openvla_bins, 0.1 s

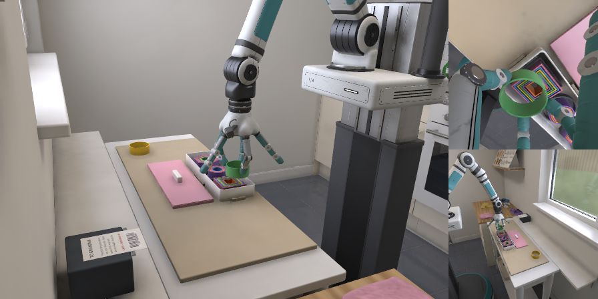R 37 40 1042, -2 94 33, -34 -32 89, 61, tips 0 -38 147, 108 -35 134, 23 31 147, -22 31 147, -109 -35 133. Base. Camera 496, 2 -94 -34

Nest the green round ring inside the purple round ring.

120 123 144 129 133 130 75 128 128 128 128 128 128 128 128 128 128 128 128 128 128 128 128 128 128
